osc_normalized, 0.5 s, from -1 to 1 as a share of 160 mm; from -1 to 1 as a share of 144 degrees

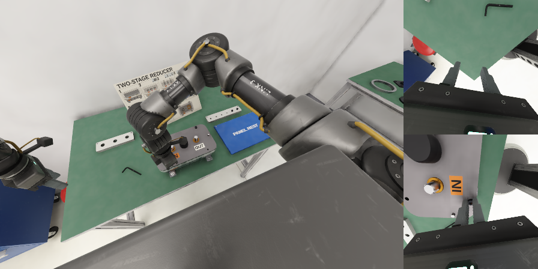R 384 17 107, 0 0 -100, -95 -31 0, 11. L 430 380 192, 0 -1 -100, -85 -53 0, 48. Base. Camera 117 -27 666, 53 -22 -82, -38 -92 0

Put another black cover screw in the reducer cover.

[0.000, 0.002, 0.011, 0.000, 0.000, 0.000, 0.53, 0.000, 0.000, 0.000, 0.000, 0.000, 0.000, 0.14, 0.000, 0.000, 0.000]
